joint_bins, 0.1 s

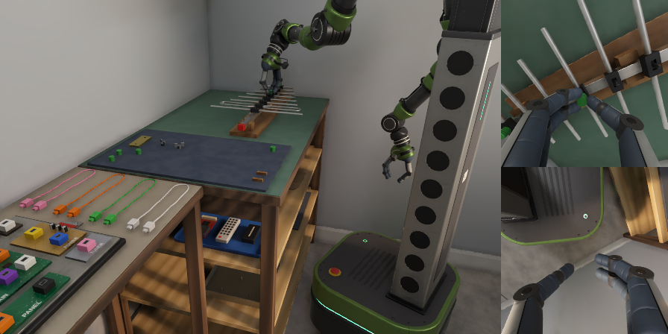R joints 0 -22 57 0 -69 0, 103 -222 554, 12 0 -99, 99 0 12, 30, tips 0 -24 146, 12 23 147, -12 23 147. L joints -30 31 59 -38 -100 -72, 594 -1 881, 4 -2 -100, 17 99 -2, 5, tips 0 11 146, 12 -12 146, -12 -11 147. Torso joints 705. Base. Camera -360 1245 1260, 59 -69 -42, -76 -65 0

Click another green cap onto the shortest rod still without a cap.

128 128 128 128 128 128 61 128 128 128 128 128 128 128 128 128 128 128 128 128 128 128 15 128 130 129 128 126 129 128 126 128 128 128 128 128
